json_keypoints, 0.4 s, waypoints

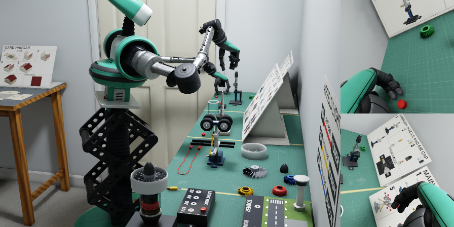R 477 -221 265, 0 0 -100, 97 26 0, 34, tips 15 22 124, 24 71 125, 7 72 125, -10 40 66, -21 39 60. L 652 262 15, 0 -1 -100, -100 2 0, 34, tips 15 -22 124, 24 -71 125, 6 -71 125, -10 -40 66, -21 -40 59. Base. Camera -290 -1966 617, 25 92 -29, 96 -27 -2
{"right": {"points": [476.9, -220.8, 384.5, 450.6, -228.2, 264.6, 502.8, -214.1, 264.5], "thumb": [15.1, 22.3, 124.4], "index": [23.6, 70.9, 125.4], "middle": [6.6, 71.7, 125.2], "ring": [-9.8, 40.2, 66.4], "little": [-21.4, 38.8, 59.9]}, "left": {"points": [651.9, 263.8, 134.9, 625.4, 263.0, 14.7, 679.6, 261.9, 15.0], "thumb": [15.4, -22.0, 124.5], "index": [23.9, -71.4, 125.2], "middle": [6.5, -71.0, 125.1], "ring": [-9.5, -40.1, 66.1], "little": [-21.0, -39.6, 59.1]}, "base": [0.0, 0.0, 0.000]}

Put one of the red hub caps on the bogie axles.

{"right": {"points": [478.3, -221.0, 384.2, 451.3, -227.8, 264.5, 503.3, -214.2, 264.0], "thumb": [15.3, 22.9, 124.5], "index": [23.6, 71.4, 125.6], "middle": [6.6, 71.8, 125.2], "ring": [-9.8, 39.4, 66.0], "little": [-20.3, 38.9, 59.6]}, "left": {"points": [651.9, 264.6, 135.6, 630.9, 263.6, 15.5, 674.3, 262.6, 15.7], "thumb": [15.2, -27.3, 124.5], "index": [23.9, -66.0, 125.3], "middle": [6.5, -65.5, 125.2], "ring": [-9.7, -40.2, 66.2], "little": [-21.6, -39.5, 58.3]}, "base": [0.1, 0.6, 0.001]}
